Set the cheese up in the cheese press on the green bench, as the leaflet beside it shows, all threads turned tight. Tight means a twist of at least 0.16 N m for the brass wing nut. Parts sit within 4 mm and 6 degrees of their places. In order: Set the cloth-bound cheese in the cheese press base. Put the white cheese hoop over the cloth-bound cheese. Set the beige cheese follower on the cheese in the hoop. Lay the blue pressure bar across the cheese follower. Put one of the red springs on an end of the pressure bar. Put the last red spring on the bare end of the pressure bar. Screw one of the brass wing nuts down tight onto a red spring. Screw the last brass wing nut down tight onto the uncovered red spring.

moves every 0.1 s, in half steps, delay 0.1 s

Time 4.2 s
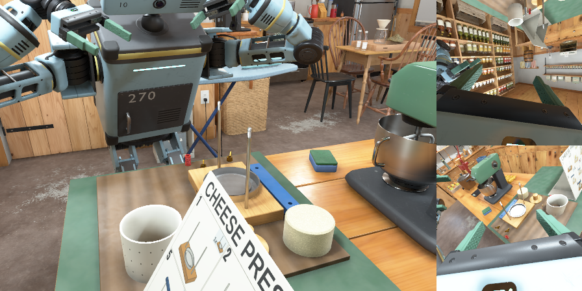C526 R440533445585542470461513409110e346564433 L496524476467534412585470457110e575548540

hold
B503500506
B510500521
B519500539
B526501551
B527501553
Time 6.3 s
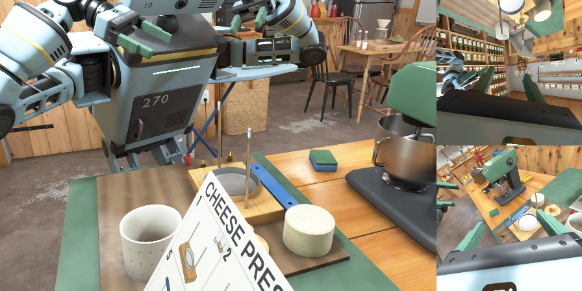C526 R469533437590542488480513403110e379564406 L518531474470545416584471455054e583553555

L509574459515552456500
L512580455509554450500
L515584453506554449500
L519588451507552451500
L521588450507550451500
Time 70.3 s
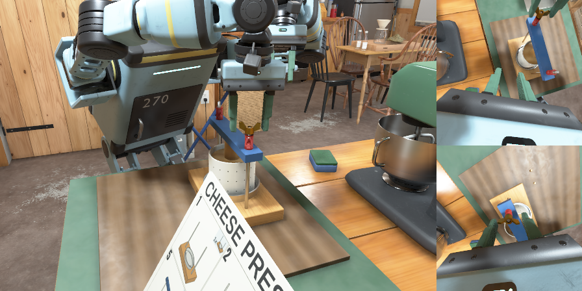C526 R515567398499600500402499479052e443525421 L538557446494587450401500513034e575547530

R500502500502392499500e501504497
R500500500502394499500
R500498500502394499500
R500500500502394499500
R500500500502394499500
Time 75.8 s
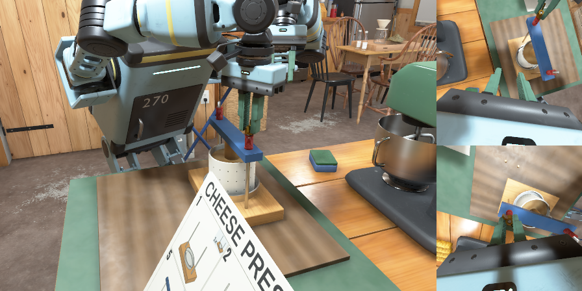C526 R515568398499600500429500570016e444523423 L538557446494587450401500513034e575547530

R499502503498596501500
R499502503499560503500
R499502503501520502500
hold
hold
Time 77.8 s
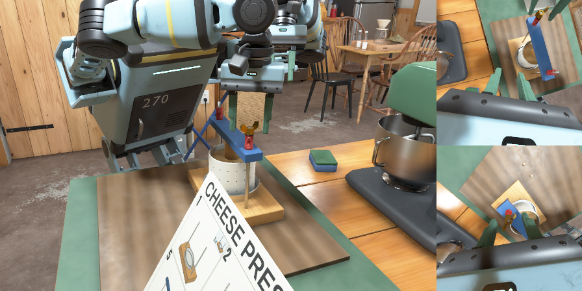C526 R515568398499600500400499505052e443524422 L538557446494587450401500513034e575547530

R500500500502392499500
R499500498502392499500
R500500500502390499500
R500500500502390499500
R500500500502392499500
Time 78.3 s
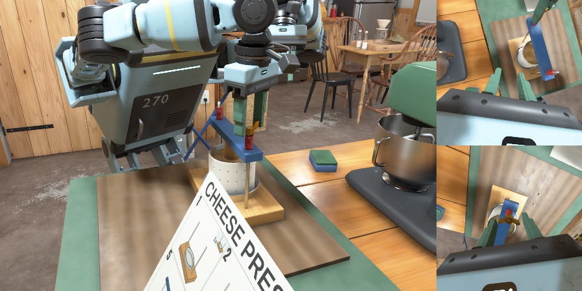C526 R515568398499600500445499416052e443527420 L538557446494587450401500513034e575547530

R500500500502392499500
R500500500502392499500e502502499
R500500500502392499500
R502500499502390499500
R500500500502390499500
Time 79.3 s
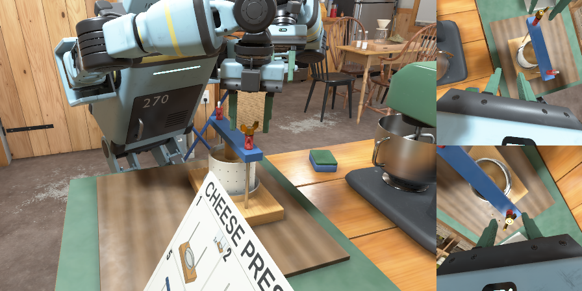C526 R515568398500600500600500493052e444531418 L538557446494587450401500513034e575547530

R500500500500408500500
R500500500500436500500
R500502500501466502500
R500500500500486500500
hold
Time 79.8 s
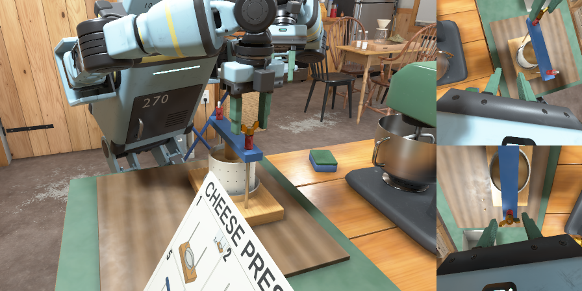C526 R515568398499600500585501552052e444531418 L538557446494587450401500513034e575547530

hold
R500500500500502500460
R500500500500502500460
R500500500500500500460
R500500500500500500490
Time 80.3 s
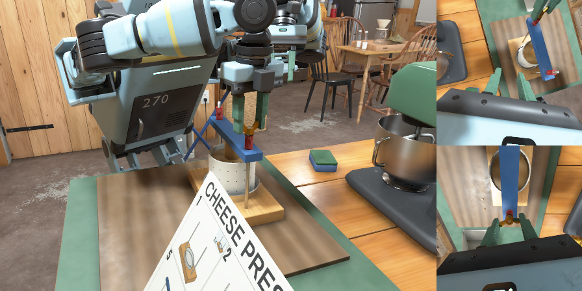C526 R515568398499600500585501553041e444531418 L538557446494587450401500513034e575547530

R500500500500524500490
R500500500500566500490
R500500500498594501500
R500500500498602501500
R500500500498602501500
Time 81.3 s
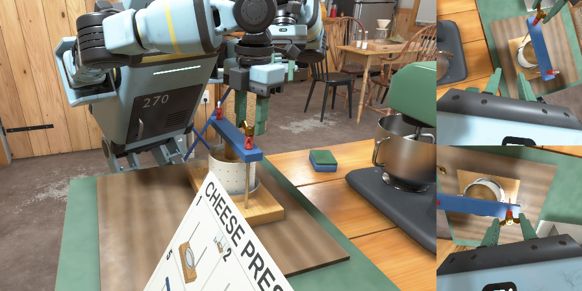C526 R516568398500600500558500418041e443529419 L538557446494587450401500513034e575547530

R498500501498602501500
R498500501498604501500
R498500501499604503500
R496500502497602504500
R496500502496602502500
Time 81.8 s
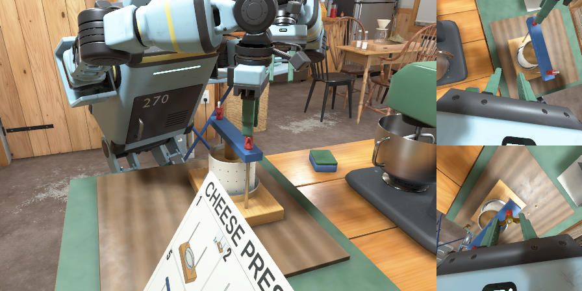C526 R516568398500600501464501407041e444528420 L538557446494587450401500513034e575547530

R496500502496604502500
R496500502497604504500e502484508
R497500504497602504500
R497500504497602506500
R497500504498604505500
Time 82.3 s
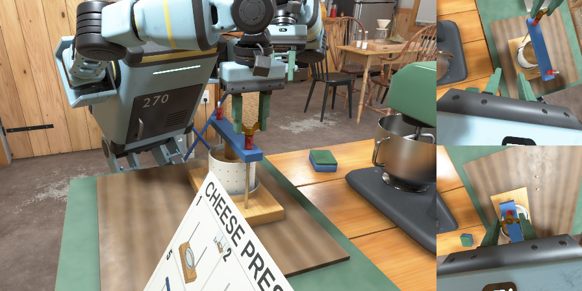C526 R516568397501600500402501479041e442525420 L538557446494587450401500513034e575547530

R497500504497604504500
R499500503499602503500
R499500503499602503500
R499500503499604503500
R499500503499604503500
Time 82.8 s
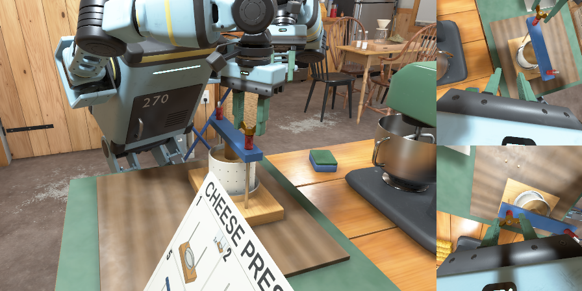C526 R515568398500600499429500570041e443523422 L538557446494587450401500513034e575547530

R499500503499604503500e504488511
R499500503498580501500
R501500502500536500500
R501500502500508500500
hold
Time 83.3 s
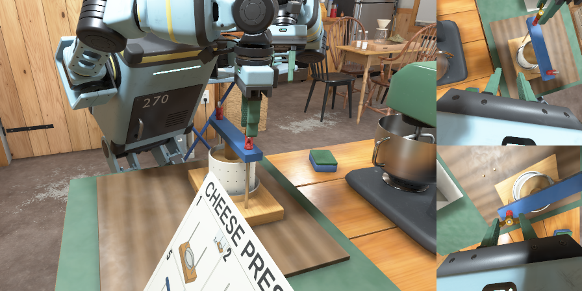C526 R515568398499600500487500599041e444520424 L538557446494587450401500513034e575547530

hold
R501500502500500500512
hold
hold
hold
R499500498500476500500
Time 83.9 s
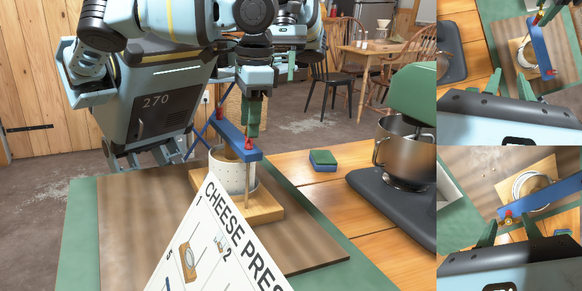C526 R515568398499600500487500599053e444520424 L538557446494587450401500513034e575547530

R499500498502436499500
R500500500502408499500
R500500500502400499500
R500500500502400499500
R500500500502400499500
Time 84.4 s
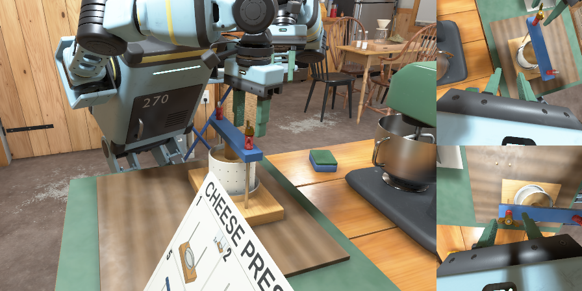C526 R515568398499600500432499574053e443522422 L538557446494587450401500513034e575547530

R500500500502398499500e501504497
R500500500502398499500
R500498500502400499500
R500500500502400499500
R500500500502398499500
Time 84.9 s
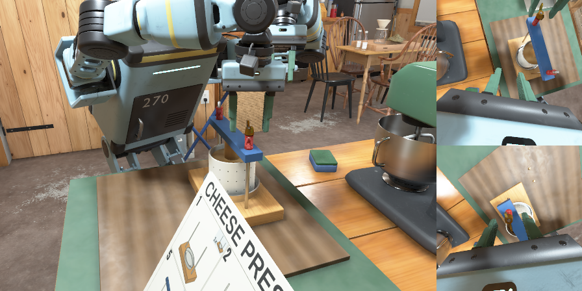C526 R515568398499600500401499486053e443525421 L538557446494587450401500513034e575547530

R500500500502398499500
R500500500502400499500
R500500500502400499500
R500500500502398499500
R500500500502398499500e500502500
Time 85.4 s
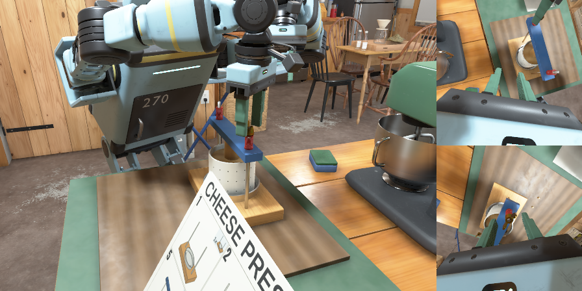C526 R515568398499600500455500411053e444527420 L538557446494587450401500513034e575547530

R500500500502400499500
R501500502502400499500
R500500500502400499500
R500500500502400499500
R500500500502398499500
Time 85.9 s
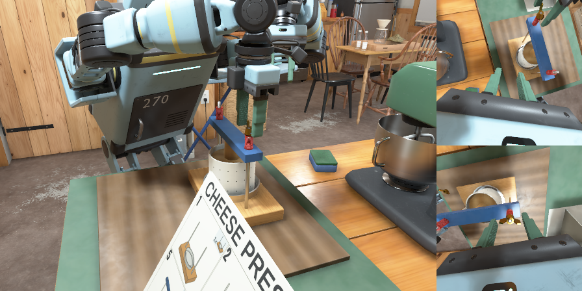C526 R515568398499600500548500412053e444529419 L538557446494587450401500513034e575547530

R502500499502398499500
R500500500502400499500
R500500500502400499500e502500499
R500500500502398499500
R500500500502398499500
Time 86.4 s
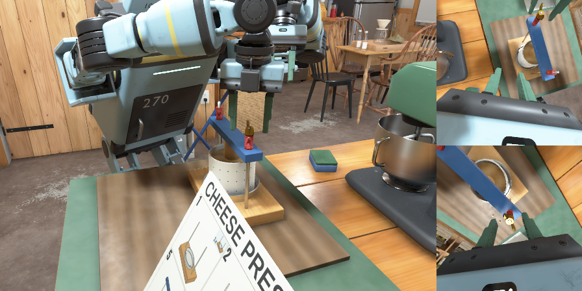C526 R515568398499600500599501490053e444531418 L538557446494587450401500513034e575547530

R499500498500414500500
R501500497500442500500
R500500500500466500500
hold
R500500500500498500500
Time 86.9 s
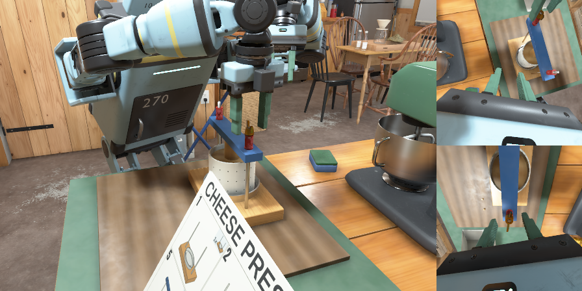C526 R515568398499600500584501555053e444532418 L538557446494587450401500513034e575547530

hold
R500500500501500502460
R500500500500500500460
R500500500500500500460
R500500500500500500470
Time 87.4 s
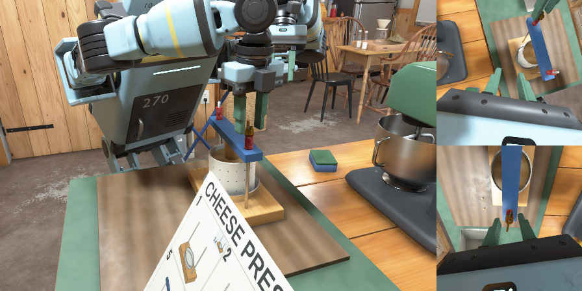C526 R515568398499600500583501556030e444532418 L538557446494587450401500513034e575547530

hold
hold
R500500500500524500500
R500500500500566500500
R500500500498594501500
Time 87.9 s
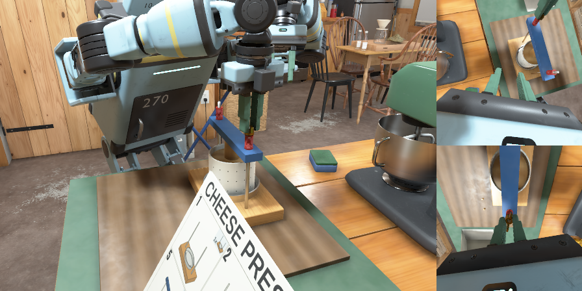C526 R515568398499600500587501549015e444532418 L538557446494587450401500513034e575547530

R500500500498604501500
R500500500498604501500e497488504
R500500500498604501500
R500500500498604501500
R500500500498604501500
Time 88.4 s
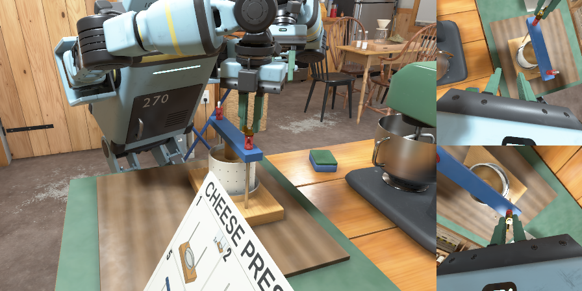C526 R516568398499600500591501458015e444530419 L538557446494587450401500513034e575547530

R498500501498604501500
R498500501496604502500
R498500501498604501500
R498500501498604501500
R498500501499604503500
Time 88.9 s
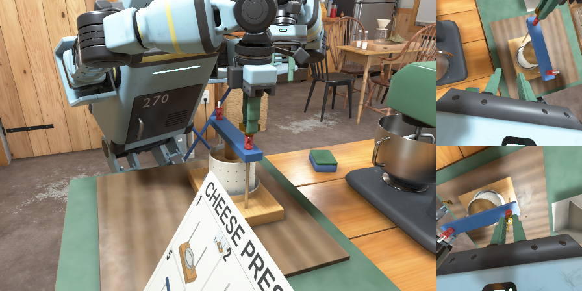C526 R516568398500600500514500401015e443529419 L538557446494587450401500513034e575547530

R498500501499604503500e502488508
R498500501498604501500
R498500501498604501500
R498500501499604503500
R498500501497604504500
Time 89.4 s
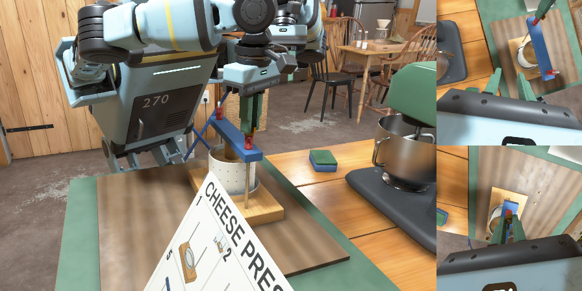C526 R516568398500600500425500434015e443526420 L538557446494587450401500513034e575547530

R499500503496604502500
R499500503498604501500
R499500503498604501500e502486508
R499502503499604503500
R499502503499604503500
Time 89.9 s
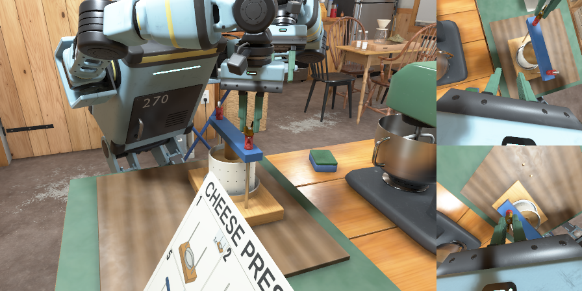C526 R515568398499600499404500527015e443524422 L538557446494587450401500513034e575547530

R499502503498604501500
R499502503498602501500
R499502503500602500500
R499502503500580500500
R499502503501538502500
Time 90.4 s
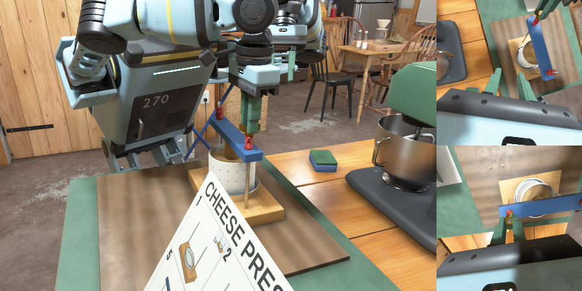C526 R515567398500600500470500595015e443521423 L538557446494587450401500513034e575547530

R499502503501510502500
hold
hold
R498502501500498500537
hold
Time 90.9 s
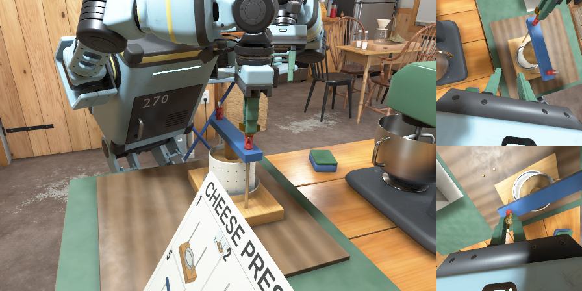C526 R515567398500600500487500599015e444521424 L538557446494587450401500513034e575547530

R500500500
hold
hold
hold
R500500500501476502500
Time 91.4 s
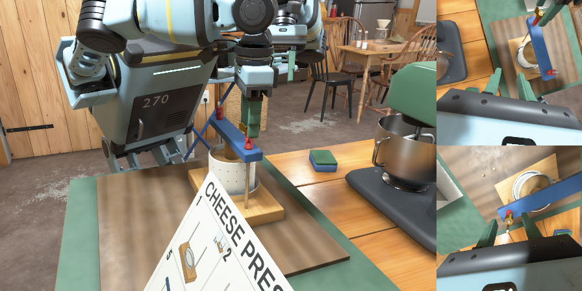C526 R515568398500600500486500599052e443521423 L538557446494587450401500513034e575547530

R500500500501432502500
R500500500502404499500
R500500500504396498500e498504496
R500500500502394499500
R500498500502392499500
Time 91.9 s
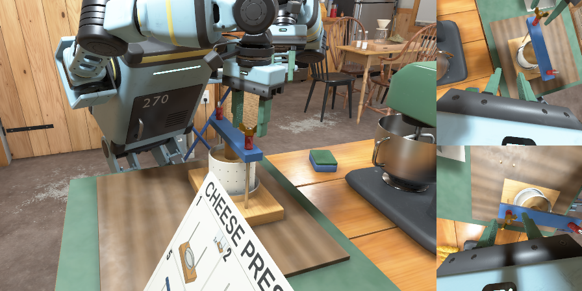C526 R515568398499600500423499564052e444522423 L538557446494587450401500513034e575547530

R500500500502392499500
R500500500502394499500
R500500500502394499500
R500500500502394499500
R500500500502394499500
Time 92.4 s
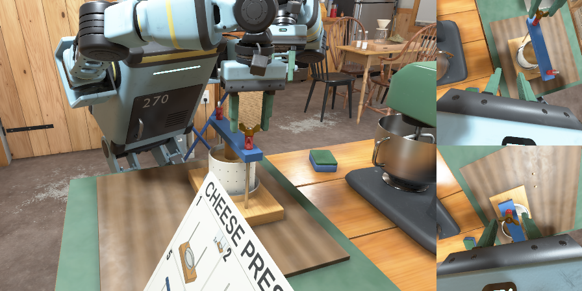C526 R515567398499600500405499468052e444525421 L538557446494587450401500513034e575547530

R500500500502392499500
R500500500502394499500
R500500500502394499500e499502498
R502500499502394499500
R502500499502394499500
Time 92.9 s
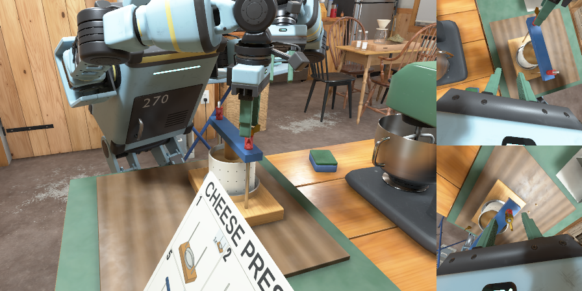C526 R515568398499600499478499402052e443527420 L538557446494587450401500513034e575547530

R500502500502392499500
R500500500502392499500
R500500500503394501500
R500500500503394501500
R500500500502394499500
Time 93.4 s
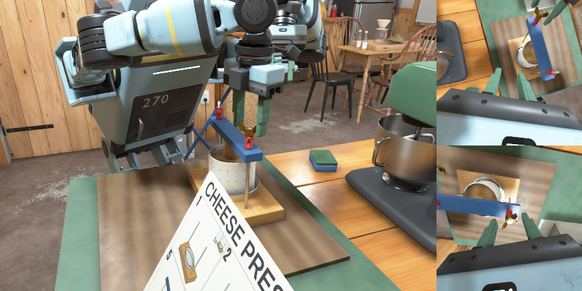C526 R515568398499600500572501430052e444530419 L538557446494587450401500513034e575547530

R500500500502394499500e496500500
R500500500502394499500
R500498500502392499500
R500500500502392499500
R500500500502394499500
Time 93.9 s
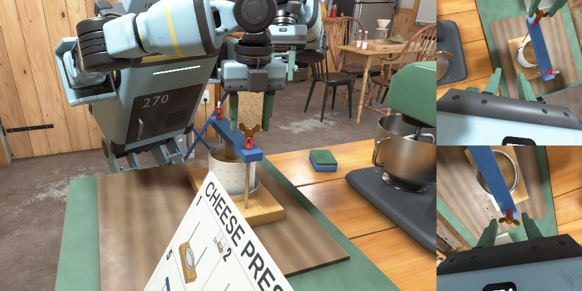C526 R515567398499600500597501525052e444531418 L538557446494587450401500513034e575547530

R500502500500410500500
R500502500500438500500
R500502500501466502500
hold
R500500500500498500500
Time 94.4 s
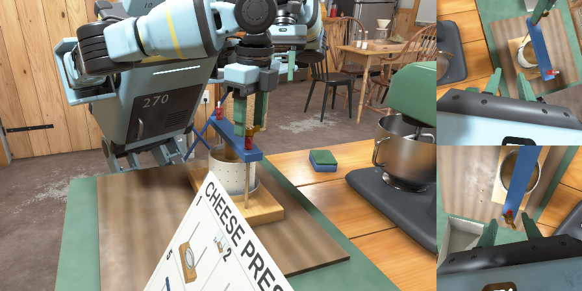C526 R515568398499600500565501576052e444533418 L538557446494587450401500513034e575547530

hold
R498500501500500500460
R500500500500500500460
R500500500500500500460
hold
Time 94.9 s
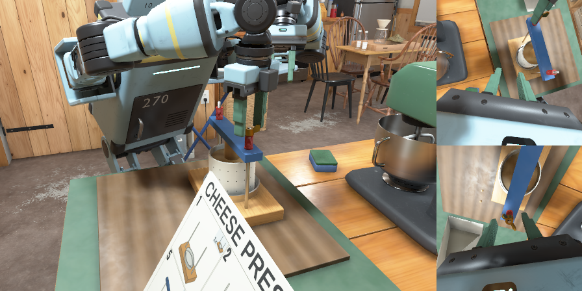C526 R515568398499600500565501576051e444533418 L538557446494587450401500513034e575547530

R500500500500500500460
R500500500500500500471
hold
hold
R500500500500524500500
